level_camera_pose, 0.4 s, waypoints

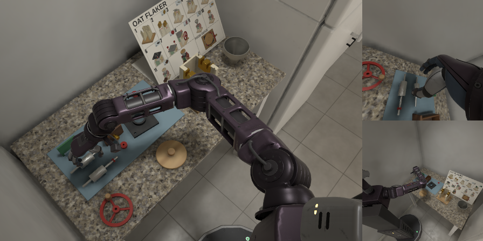R -271 815 337, 1 100 0, -93 1 -37, 48, tips 13 9 104, 20 69 105, 5 69 105, -8 34 55, -18 33 50. Base. Camera 1001, 0 87 50, 100 0 0
R432704334501600500407501463048t500500500i500500500m500500500r500500500l500500500 B500500500

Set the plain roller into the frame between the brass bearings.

R424714341500600500400500507047i500499500m500499500
